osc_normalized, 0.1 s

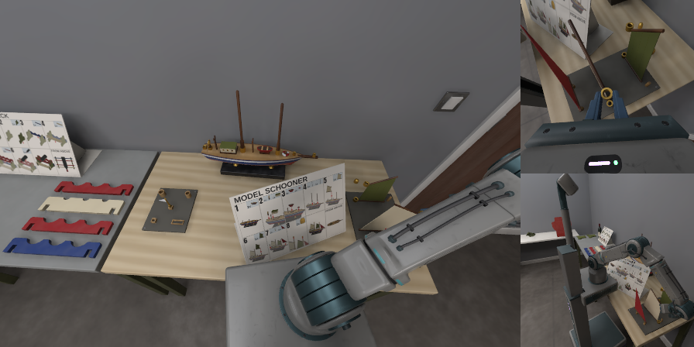R 256 -471 163, 35 54 -76, 84 -55 -1, 19. Base. Head -7 51. Camera -1 140 801, 62 -8 -78, -13 -99 0

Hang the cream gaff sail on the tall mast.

[0.001, -0.001, 0.029, 0.000, 0.000, 0.000, 1.00, 0.000, 0.000, 0.000, 0.000, 0.000]
